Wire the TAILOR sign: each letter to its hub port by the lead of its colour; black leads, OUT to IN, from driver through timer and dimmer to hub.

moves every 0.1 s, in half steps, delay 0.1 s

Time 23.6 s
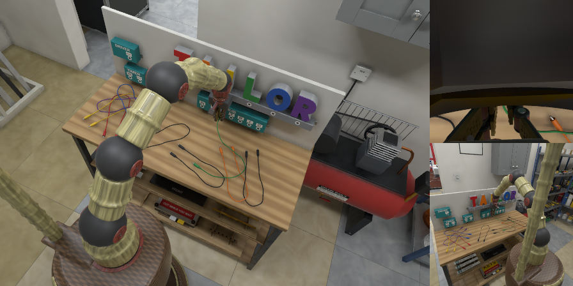C556 R526774472508598518591500459011e478642388

hold
hold
R503488507510500497500
R500488497512498496511
R498488496
R498488496
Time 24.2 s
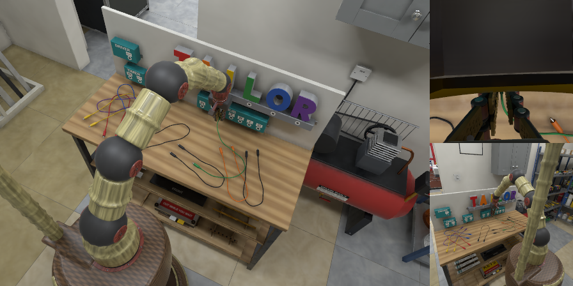C556 R527774472509597521592500460011e478640387

hold
hold
hold
R499496494
R498480482
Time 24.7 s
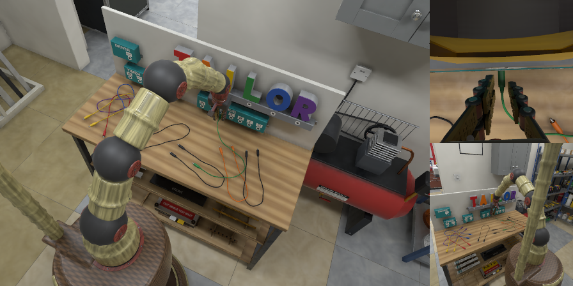C556 R526772472510597523592500460022e477639385

R498462462500498500524
R501460425497484500500
R508474395494468501500
R514496380493452503500
R518510381492442501500
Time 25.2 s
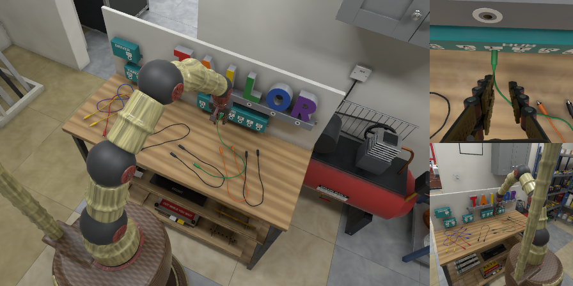C556 R527766456506597522597500474031e476630373

R518528388490438500500
R514540400490442500500
R507548431493456500500
R502548462494472501500
R500532486
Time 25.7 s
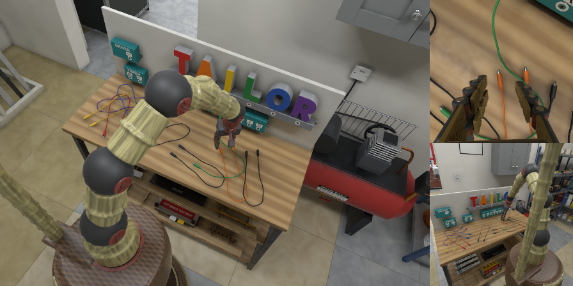C556 R530775433496598517598500520046e483632368

R501512496498496499500
hold
hold
hold
hold
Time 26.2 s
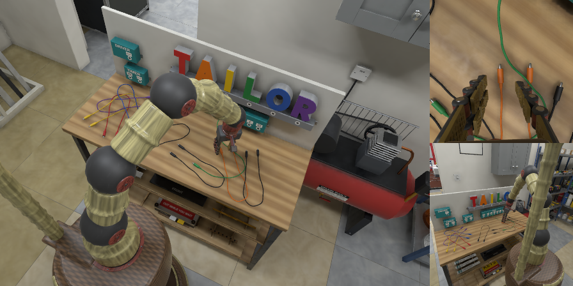C556 R530778432496599516597500523046e484633368

R498514499497502498476
R496530499494502498500
R496540499494502498500
R497536500
R497524498
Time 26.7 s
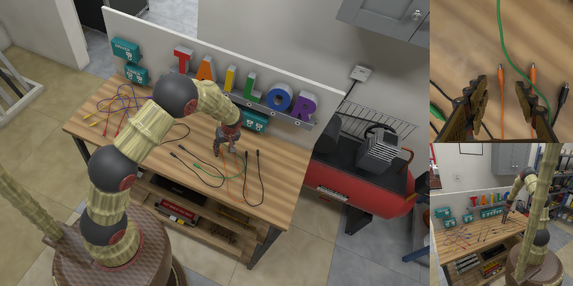C556 R530784432497599513598500522044e486637372

R498510499
R501504498501500498466
hold
hold
hold
